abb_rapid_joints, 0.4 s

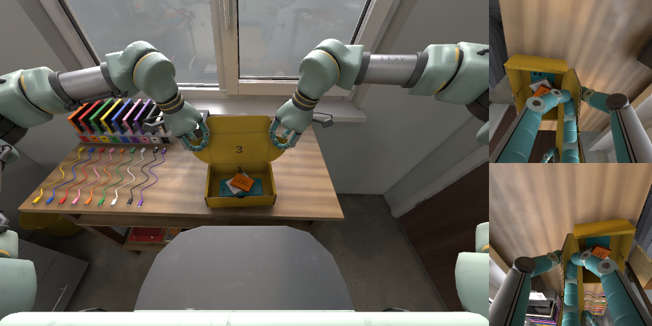R joints 108 35 -103 105 -102 82 81, 510 -107 163, 12 22 -97, -80 60 4, 7, tips 0 -18 148, 9 5 147, -4 4 147. L joints 98 41 -89 109 -115 96 82, 500 137 163, 14 -21 -97, 74 67 -4, 7, tips 0 19 148, 8 -4 147, -5 -4 147. Torso joints 243. Base. Head 0 49. Camera 104 0 536, 65 0 -76, 0 -100 0
T_ROB_R: MoveAbsJ [107.8,35.2,-103.4,104.9,-101.9,81.7,81.5], vmax, fine, tool0;
T_ROB_R: g_MoveTo 6.5;
T_ROB_R: Set_thumb [0.0,-17.8,147.5];
T_ROB_R: Set_index [8.8,4.6,147.3];
T_ROB_R: Set_middle [-4.4,4.1,147.1];
T_ROB_L: MoveAbsJ [97.9,40.8,-88.6,109.1,-114.7,95.9,82.3], vmax, fine, tool0;
T_ROB_L: g_MoveTo 6.8;
T_ROB_L: Set_thumb [0.0,18.8,147.6];
T_ROB_L: Set_index [7.6,-3.8,147.5];
T_ROB_L: Set_middle [-5.4,-4.3,147.4];
Set_torso [243.3];
Set_base [0.0,0.0,0.0];
Set_head [0.0,48.9];

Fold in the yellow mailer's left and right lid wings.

T_ROB_R: MoveAbsJ [107.7,34.7,-102.1,110.2,-107.8,81.1,103.9], vmax, fine, tool0;
T_ROB_R: g_MoveTo 0.0;
T_ROB_R: Set_thumb [0.0,-8.1,143.2];
T_ROB_R: Set_index [-1.9,-1.5,140.8];
T_ROB_R: Set_middle [5.0,-2.5,140.8];
T_ROB_L: MoveAbsJ [97.1,39.4,-86.9,113.8,-120.4,97.5,102.6], vmax, fine, tool0;
T_ROB_L: g_MoveTo 0.0;
T_ROB_L: Set_thumb [0.0,7.2,142.6];
T_ROB_L: Set_index [-3.1,1.7,140.2];
T_ROB_L: Set_middle [4.7,2.5,140.0];
Set_base [-0.1,0.0,0.0];
